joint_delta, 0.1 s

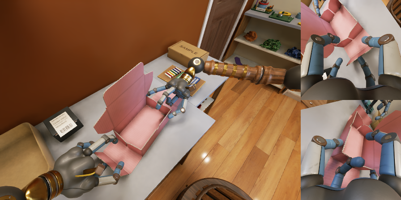R joints 69 41 -94 91 102 -67 10, 608 -98 66, 0 89 -45, 100 1 0, 156, tips 0 -46 178, 72 0 179, 0 130 169, 26 -1 113. L joints 78 56 -98 106 92 -66 30, 605 219 117, 10 -69 -71, -99 -14 0, 96, tips 0 58 179, 58 0 179, 0 -58 179, -47 1 176. Torso joints 405. Base. Camera 379 229 623, 44 -46 -77, -73 -68 -1

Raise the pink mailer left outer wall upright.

R497499500500500500500485t500504499i500500500m501491506r500500500 L506494503498505495414501t500500500i500500500m500500500r492498503 B500500500
